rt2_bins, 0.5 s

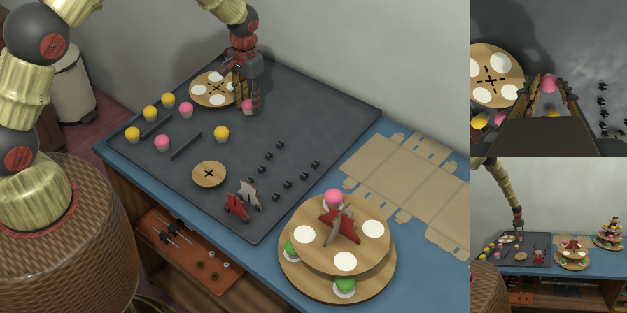R 673 -34 857, 0 0 -100, -3 -100 0, 40. Base. Camera -144 -846 1899, 45 50 -74, 68 -73 -7

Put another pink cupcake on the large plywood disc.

0 79 51 150 128 127 123 179 128 128 128
